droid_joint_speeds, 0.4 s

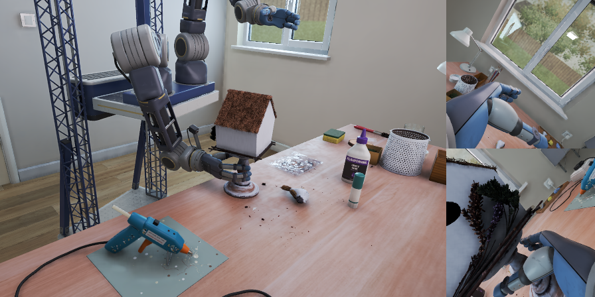R joints 59 79 17 117 129 89 -103, 657 -331 92, 82 56 13, 57 -82 -10, 81, tips 12 -11 103, 18 86 105, 3 89 105, -11 90 102. L joints -21 5 0 132 -22 -41 108, 653 -119 466, 31 -95 -8, -94 -32 13, 81, tips 13 10 103, 18 -89 104, 3 -89 105, -11 -90 102. Torso joints 548. Camera 928 -1042 438, -39 84 -38, 90 44 5

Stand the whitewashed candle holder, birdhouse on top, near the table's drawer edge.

[0.16, -0.22, -0.33, 0.16, -0.23, -0.04, -0.02, 0.00, 0.000, 0.000, 0.000, 0.000, 0.000, 0.000, 0.000, 0.000, 0.000, 0.000, 0.000, 0.000, 0.00, 0.00, 0.00, 0.00, 0.00, 0.00, 0.00, 0.00, 0.000, 0.000, 0.000, 0.000, 0.000, 0.000, 0.000, 0.000, 0.000, 0.000, 0.000, 0.000, 0.000]
